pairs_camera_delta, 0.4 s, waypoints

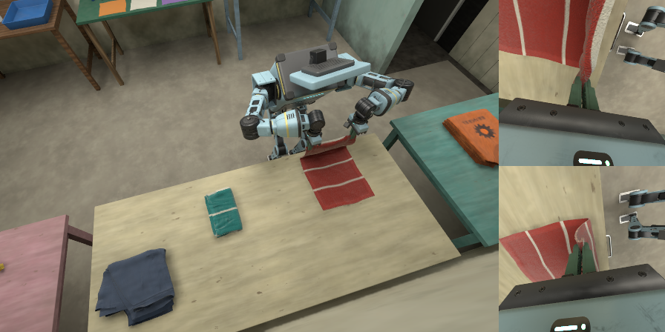R 320 -101 1263, 6 53 84, -26 -81 53, 4. L 558 -164 1286, 6 54 84, -26 -80 53, 4. Base. Camera 2000, -4 -50 -86

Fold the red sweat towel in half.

R: position x=+0 y=+1 z=+1 rotation rx=+0.1 ry=-0.1 rz=+0.0 grip=-4 | L: position x=+0 y=+1 z=+2 rotation rx=+0.3 ry=-0.1 rz=+0.0 grip=-4 | base forward=+0 left=+0 turn_left=+0.0
